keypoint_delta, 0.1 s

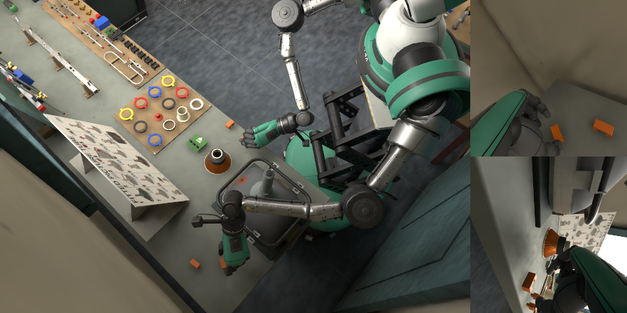R 38 1116 638, -64 58 50, -62 -1 -78, 26, tips 15 18 124, 15 75 125, 6 44 74, -10 40 66, -21 39 60. L -39 1106 197, -24 97 -8, -31 0 95, 26, tips 15 -19 124, 15 -75 125, 6 -44 74, -10 -40 66, -22 -39 60. Base. Camera 1152, 0 90 44, 100 0 0

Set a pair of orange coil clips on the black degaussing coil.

R500508500504498506498499499t500500500m500500501r500500500l500500500 L500506501498501504500501495t500501501i500500500r500500500l501500500 B500500500
